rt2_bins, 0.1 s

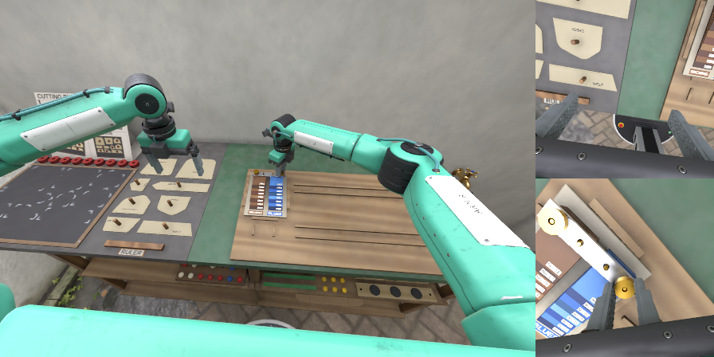R 711 -5 892, 0 0 -100, 84 -54 0, 23. L 509 286 1073, 0 0 -100, 0 -100 0, 110. Base. Camera 136 8 1449, 69 5 -72, 7 -100 0

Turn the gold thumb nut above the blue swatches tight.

0 128 128 128 128 129 87 227 128 128 128 128 128 128 0 128 128 128
